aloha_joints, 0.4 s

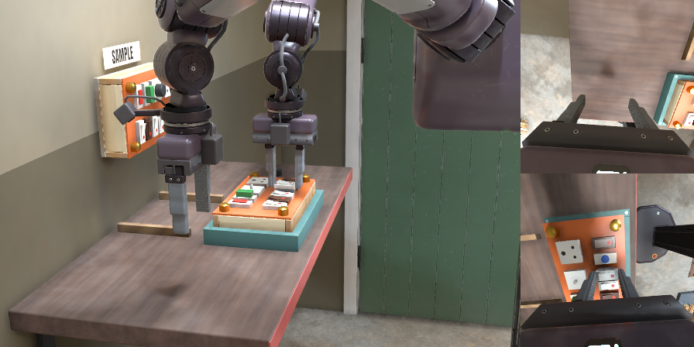R joints 107 14 -112 114 -67 8 99, 365 -11 81, 0 0 -100, -100 0 0, 39. L joints 129 60 -134 115 -74 12 -40, 426 305 122, 0 0 -100, 0 -100 0, 80. Torso joints 749. Base. Camera 98 1119 432, 26 -93 -28, -96 -26 -3
[2.244, 1.054, -2.340, 2.015, -1.286, 0.214, -0.701, 0.72, 1.870, 0.249, -1.949, 1.998, -1.176, 0.136, 1.727, 0.36, 0.749, 0.000, 0.000, 0.000]

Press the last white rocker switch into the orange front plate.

[2.243, 1.052, -2.340, 2.012, -1.285, 0.215, -0.701, 0.72, 1.855, 0.244, -1.961, 1.988, -1.170, 0.120, 1.719, 0.27, 0.749, 0.000, 0.000, 0.000]
